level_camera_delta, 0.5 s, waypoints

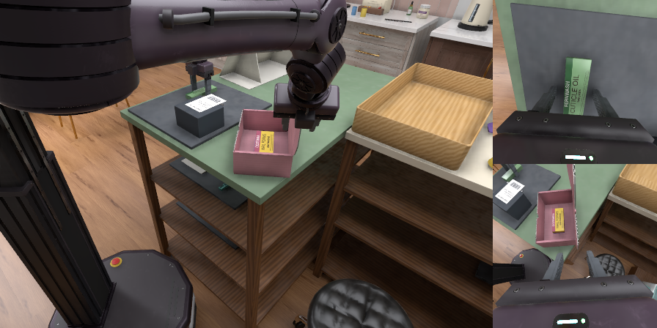R 114 326 558, 6 82 57, 100 -1 -9, 45. L -172 517 1139, 0 100 0, 74 0 -67, 71. Base. Camera 544, 1 61 79, 100 -1 0

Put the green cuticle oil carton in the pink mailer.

R500500500 L500500500500500500463 B500500500
